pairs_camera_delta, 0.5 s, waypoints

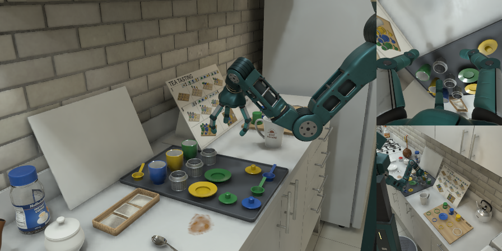R 139 5 1182, -9 88 46, -1 46 -89, 94, tips 0 -55 152, 48 28 152, -48 27 152. Base. Camera 539, -5 -94 -34

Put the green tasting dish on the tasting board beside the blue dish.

position x=-45 y=+119 z=-119 rotation rx=-8.1 ry=-3.0 rz=-8.7 grip=+1 thumb thumb_x=+0 thumb_y=+0 thumb_z=+0 index index_x=+0 index_y=+1 index_z=+0 middle middle_x=-1 middle_y=+1 middle_z=+0 | base forward=+0 left=+0 turn_left=+0.0
